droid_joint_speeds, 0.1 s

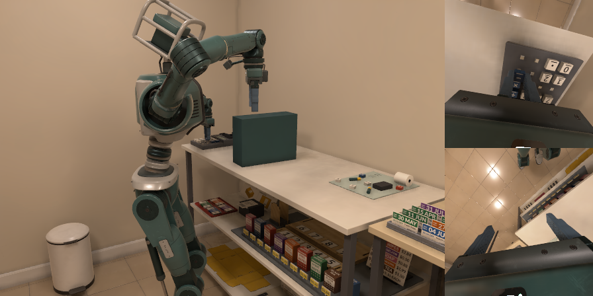R joints 147 55 -116 116 -53 98 -124, 343 -237 397, 0 0 -100, 0 100 0, 110. L joints 78 102 -115 51 117 -65 -29, 132 777 69, 1 -1 -100, -49 87 -1, 21. Torso joints 471. Base. Camera 256 -1460 562, -1 97 -24, 100 1 -2

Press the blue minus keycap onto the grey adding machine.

[0.00, 0.00, 0.00, 0.00, 0.00, 0.00, 0.00, 0.00, 0.00, 0.00, 0.00, 0.00, 0.00, 0.00, 0.00, 0.89, 0.000, 0.000, 0.000, 0.00]
